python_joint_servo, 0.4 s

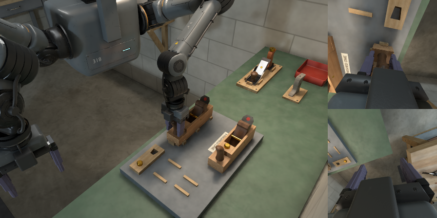R joints -29 142 22 87 -72 45 119, 502 -433 321, 0 0 -100, 0 -100 0, 94. L joints 116 12 -124 111 -56 14 106, 414 51 97, 0 0 -100, -99 -17 0, 44. Torso joints 596. Base. Camera 958 -414 803, -61 46 -64, 62 78 -3
right.servo_j([-0.510, 2.486, 0.391, 1.525, -1.262, 0.779, 2.076])
right.gripper.move(0.094)
left.servo_j([2.020, 0.210, -2.159, 1.941, -0.971, 0.247, 1.843])
left.gripper.move(0.044)
torso.move(0.596)
base.move(0.000, 0.000, 0.000)

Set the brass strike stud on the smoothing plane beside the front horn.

left.servo_j([2.002, -0.020, -2.080, 1.714, -1.002, 0.359, 1.894])
left.gripper.move(0.041)
